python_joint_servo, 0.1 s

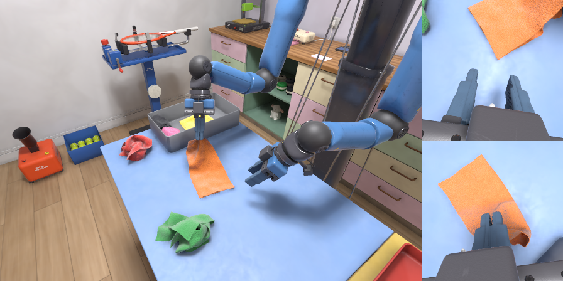R joints 2 11 108 22 -100 -45, 546 -146 141, 30 36 -88, 78 -63 1, 2. L joints -8 -3 111 25 -81 -42, 489 61 89, 36 -48 -80, -80 -60 0, 38. Torso joints 702. Base. Camera 850 402 607, -42 -66 -62, -83 56 -3
right.servo_j([0.027, 0.188, 1.890, 0.385, -1.750, -0.791])
right.gripper.move(0.002)
left.servo_j([-0.145, -0.052, 1.945, 0.440, -1.416, -0.740])
left.gripper.move(0.038)
torso.move(0.702)
base.move(0.000, 0.000, 0.000)

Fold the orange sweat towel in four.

right.servo_j([0.050, 0.173, 1.960, 0.408, -1.754, -0.721])
right.gripper.move(0.004)
left.servo_j([-0.096, -0.108, 1.981, 0.517, -1.343, -0.775])
